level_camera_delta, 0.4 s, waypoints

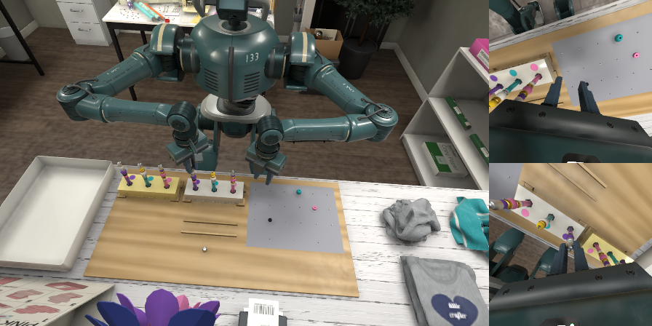R -143 679 537, 0 100 0, -74 0 -67, 13. L 81 705 521, -1 100 0, 85 1 -53, 32. Base. Camera 1647, 3 77 64, 100 -3 0

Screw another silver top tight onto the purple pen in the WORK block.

R500503500500612500495 L500500500 B500500500
